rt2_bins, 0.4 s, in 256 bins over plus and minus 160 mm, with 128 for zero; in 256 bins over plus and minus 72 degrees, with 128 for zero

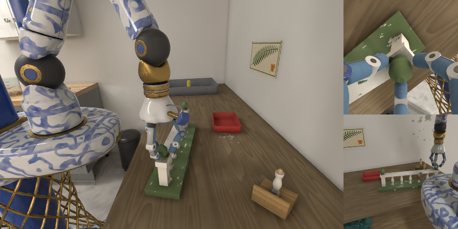R 390 -88 136, 0 -1 -100, -98 -20 0, 36, tips 0 -26 146, 22 13 147, -22 13 147. Base. Camera 448 -472 391, -6 92 -38, 100 4 -6

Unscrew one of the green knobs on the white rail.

0 128 128 129 128 128 130 210 128 132 128 125 126 128 132 126 128 128 128 128
